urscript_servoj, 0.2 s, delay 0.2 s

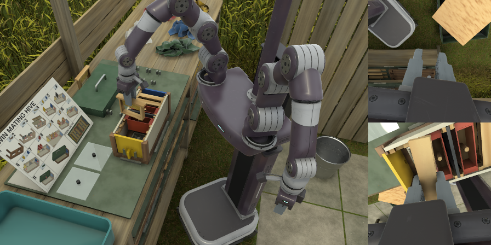R joints 3 22 7 111 -2 40 48, 429 -214 284, 0 -2 -100, -77 -64 1, 23. L joints 72 -3 29 124 -1 30 58, 139 438 269, -1 1 -100, 78 63 0, 24. Torso joints 878. Base. Camera 639 719 1151, -31 -61 -73, -91 42 3
servoj([0.0603, 0.3858, 0.1140, 1.9382, -0.0274, 0.6983, 0.8364]) # right
rq_move(193) # right
servoj([1.2596, -0.0582, 0.5069, 2.1560, -0.0175, 0.5303, 1.0062]) # left
rq_move(190) # left
set_torso([0.878])
set_base([0.000, 0.000, 0.0000])

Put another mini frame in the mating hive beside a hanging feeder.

servoj([-0.0170, 0.4142, 0.1454, 1.9444, -0.0144, 0.6339, 0.7468]) # right
rq_move(255) # right
servoj([1.2620, -0.0579, 0.5061, 2.1561, -0.0148, 0.5311, 1.0017]) # left
set_base([0.000, 0.000, 0.0001])
